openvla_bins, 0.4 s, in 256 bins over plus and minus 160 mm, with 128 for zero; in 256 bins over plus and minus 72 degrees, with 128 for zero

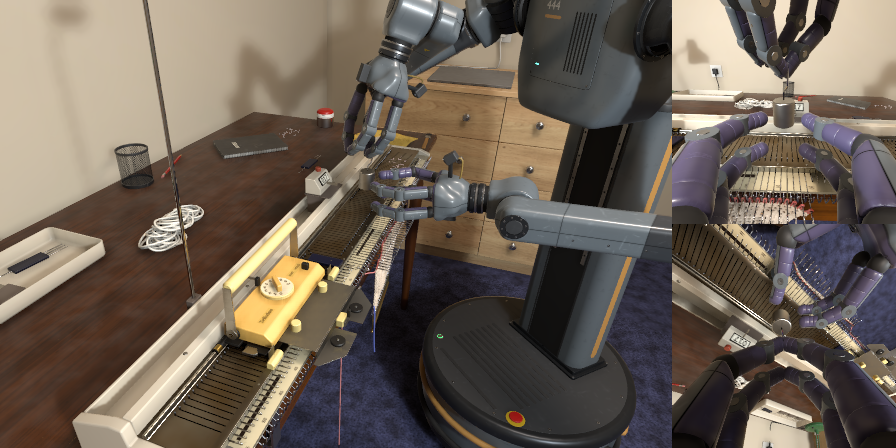R 50 -152 952, -31 88 35, 37 45 -81, 0, tips 22 -5 174, 22 4 174, -22 7 176, -22 -7 176. L 97 -70 996, -94 -10 34, 35 -45 82, 41, tips 22 30 176, 22 -30 176, -22 -30 176, -22 30 176. Camera 1278, 1 -88 -48

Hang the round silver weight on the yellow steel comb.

128 128 128 128 128 128 0 128 128 128 128 128 128 128 128 128 128 128 128 113 125 135 128 127 127 72 128 129 128 128 126 128 128 125 128 128 131 128
